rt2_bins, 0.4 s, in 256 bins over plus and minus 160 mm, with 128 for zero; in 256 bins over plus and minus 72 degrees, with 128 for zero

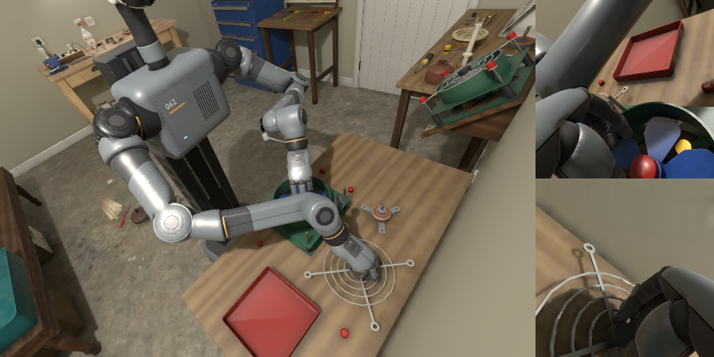R 701 -85 41, 0 0 -100, 99 -13 0, 25, tips 17 26 123, 25 67 124, 6 68 125, -14 43 56. L 466 13 133, 0 1 -100, -61 79 1, 47, tips 17 -15 123, 26 -79 125, 6 -79 124, -13 -40 67. Base. Camera 773 -376 731, -51 47 -72, 80 57 -20

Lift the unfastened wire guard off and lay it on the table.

0 128 128 110 128 128 128 225 126 110 134 129 136 130 128 137 131 128 128 128 128 128 128 128 128 128 131 128 128 128 128 128 128 128 128 128 128 128 128 128 128 128
